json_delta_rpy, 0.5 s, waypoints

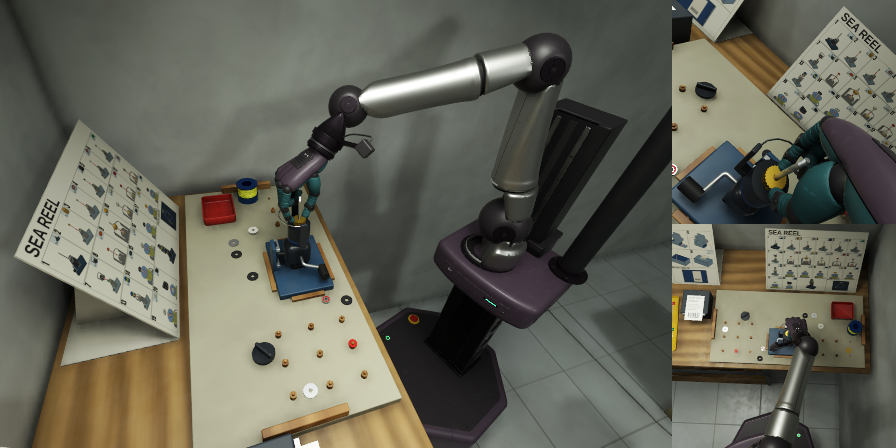R 492 -234 1028, 2 7 -100, 99 -11 1, 8, tips 13 31 123, 16 63 124, 7 44 70, -10 40 61, -21 40 56. Base. Camera 809 232 1484, -52 -57 -64, -79 61 9

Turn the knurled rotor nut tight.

{"arm": {"position": {"x": -1.6, "y": 2.4, "z": 0.7}, "rotation": {"roll": 0.0, "pitch": -0.5, "yaw": -46.3}, "grip": 0.00, "thumb": {"thumb_x": 3.7, "thumb_y": 8.0, "thumb_z": -1.7}, "index": {"index_x": 1.5, "index_y": -9.6, "index_z": -2.6}, "middle": {"middle_x": 0.1, "middle_y": 0.1, "middle_z": -5.9}, "ring": {"ring_x": 0.1, "ring_y": 0.5, "ring_z": -3.7}, "little": {"little_x": -0.2, "little_y": 0.7, "little_z": -3.5}}}
